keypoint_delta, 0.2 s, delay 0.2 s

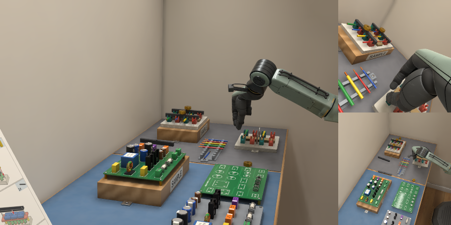R 256 374 1589, -5 98 17, -14 -18 97, 0, tips 20 42 148, 22 70 150, 8 53 90, -13 49 80. Base. Camera 1320, 0 21 98, 100 -2 0

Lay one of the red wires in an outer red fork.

R467501460507500496518499505t500500500i500500500m500500499r500500500 B500500500
